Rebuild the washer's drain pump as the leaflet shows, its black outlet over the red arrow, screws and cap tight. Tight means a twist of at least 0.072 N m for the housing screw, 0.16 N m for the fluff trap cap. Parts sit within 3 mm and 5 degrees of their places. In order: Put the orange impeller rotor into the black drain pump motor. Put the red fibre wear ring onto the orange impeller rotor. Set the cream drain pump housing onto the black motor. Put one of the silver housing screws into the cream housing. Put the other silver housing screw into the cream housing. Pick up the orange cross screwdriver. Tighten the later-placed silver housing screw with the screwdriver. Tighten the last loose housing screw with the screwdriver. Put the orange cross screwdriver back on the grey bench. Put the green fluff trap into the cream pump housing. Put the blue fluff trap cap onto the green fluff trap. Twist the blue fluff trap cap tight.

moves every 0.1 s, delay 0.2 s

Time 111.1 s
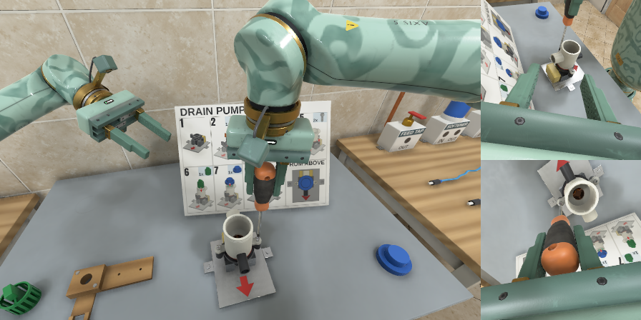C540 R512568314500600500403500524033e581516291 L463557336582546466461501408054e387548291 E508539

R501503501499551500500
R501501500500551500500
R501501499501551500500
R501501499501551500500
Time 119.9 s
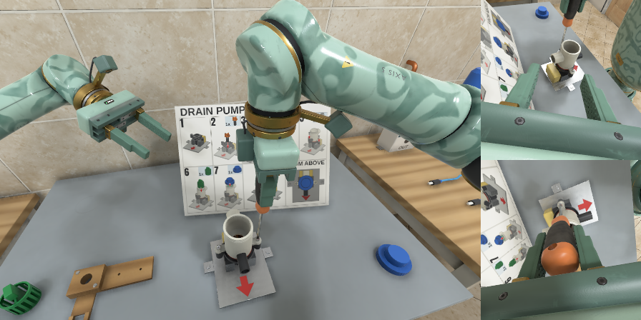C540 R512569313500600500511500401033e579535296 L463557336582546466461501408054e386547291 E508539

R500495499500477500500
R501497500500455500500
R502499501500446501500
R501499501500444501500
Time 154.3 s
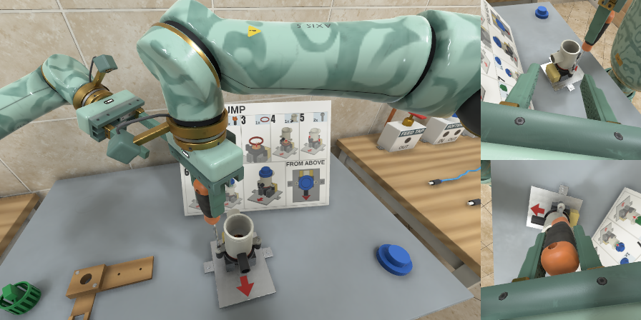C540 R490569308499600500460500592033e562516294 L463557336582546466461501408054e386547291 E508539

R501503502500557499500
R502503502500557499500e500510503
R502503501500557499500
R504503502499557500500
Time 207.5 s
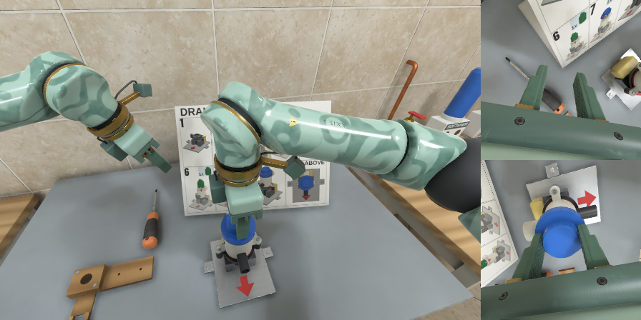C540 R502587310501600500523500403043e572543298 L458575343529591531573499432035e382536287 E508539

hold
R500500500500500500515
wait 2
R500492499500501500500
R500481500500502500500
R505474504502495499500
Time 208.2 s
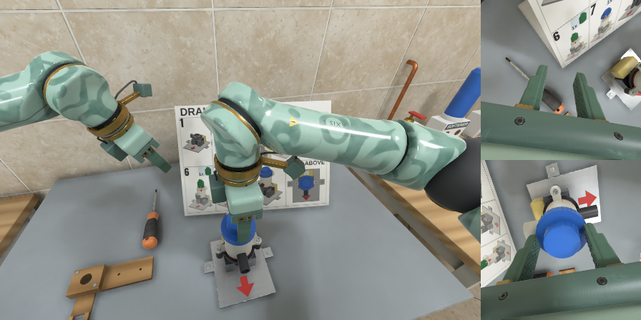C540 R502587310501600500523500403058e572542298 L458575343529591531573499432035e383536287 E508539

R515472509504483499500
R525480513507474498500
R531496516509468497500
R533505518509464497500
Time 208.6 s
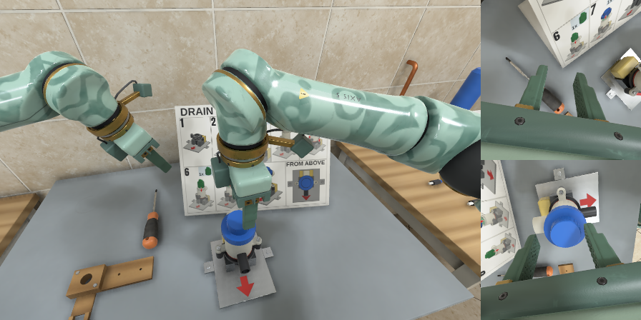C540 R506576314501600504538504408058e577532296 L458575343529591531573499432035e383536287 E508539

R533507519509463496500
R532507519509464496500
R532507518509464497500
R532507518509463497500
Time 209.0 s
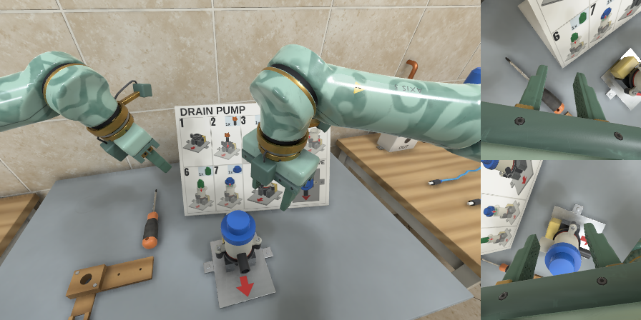C540 R521578322500598519581511442058e592531291 L458575343529591531573499432035e382536286 E508539

R532507518509463496500
R531507517509464496500
R531507517509464497500
R530507517509464497500
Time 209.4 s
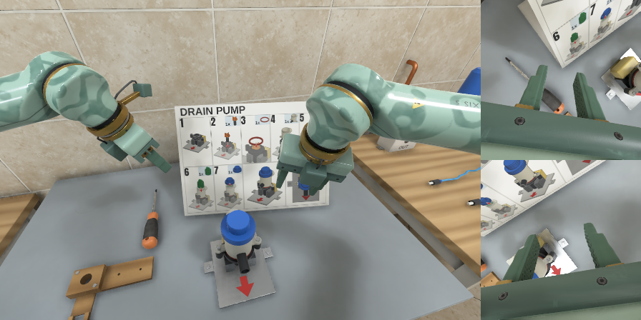C540 R536582331490595530599510503058e608533283 L458575343529591531573499432035e382536286 E508539

R530506516509465497500
R525505513508471498500
R518504509506478498500
R510502505504487498500
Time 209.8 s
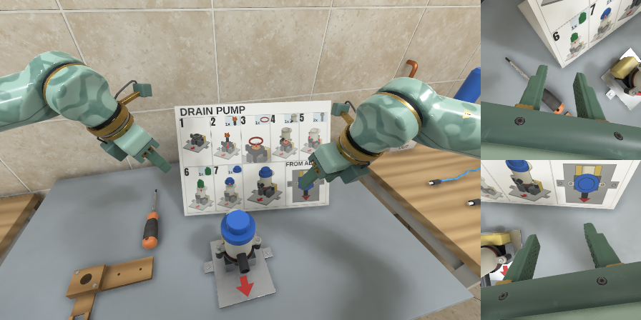C540 R548585337478592533588504548058e619538274 L458575343529591531573499432035e382536287 E508539

hold
R501499500
hold
hold
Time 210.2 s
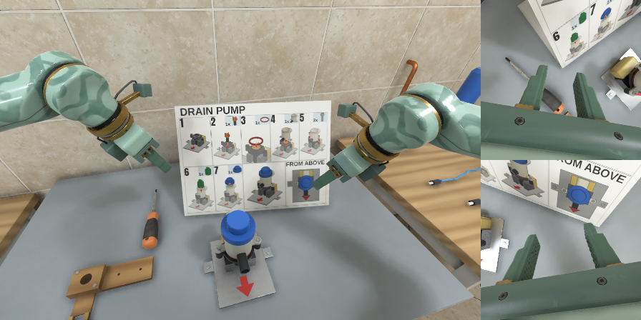C540 R552586339474591534579499562058e620538272 L458575343529591531573499432035e383536287 E508539

hold
hold
hold
hold
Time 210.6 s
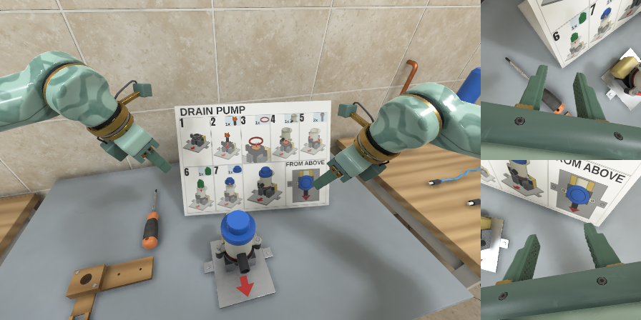C540 R552586339474591534579499562058e620538272 L458575343529591531573499432035e383536287 E508539

hold
hold
hold
hold
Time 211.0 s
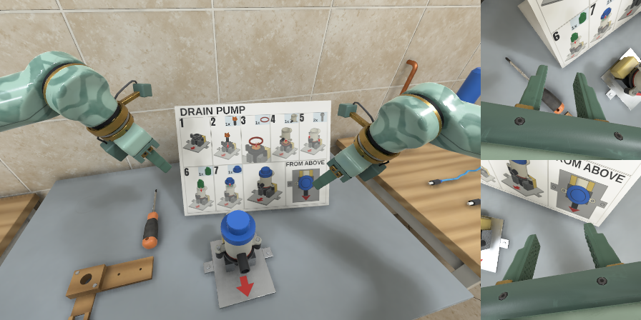C540 R552586339474591534579499562058e620538272 L458575343529591531573499432035e383536287 E508539

done
